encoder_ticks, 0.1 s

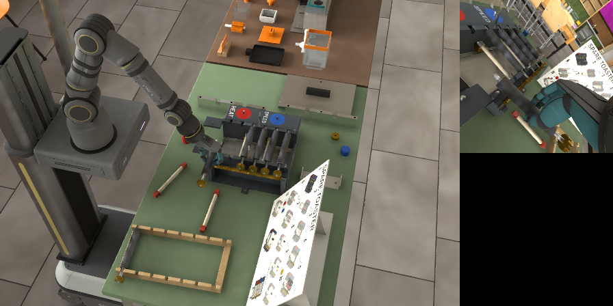R joints -18 14 -17 131 9 6 -8, 442 16 144, -12 -5 -99, 99 2 -12, 16, tips 13 24 104, 18 53 105, 4 53 105. Torso joints 589. Base. Camera 823 -992 1458, -19 61 -77, 96 26 -3
1838,2204,1854,3543,2154,2111,1953,16,13,24,104,18,53,105,4,53,105,589,0,0,2048

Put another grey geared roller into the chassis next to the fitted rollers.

1491,2302,1647,3466,2005,2101,2291,2,14,41,99,17,41,101,3,47,103,589,0,0,2048
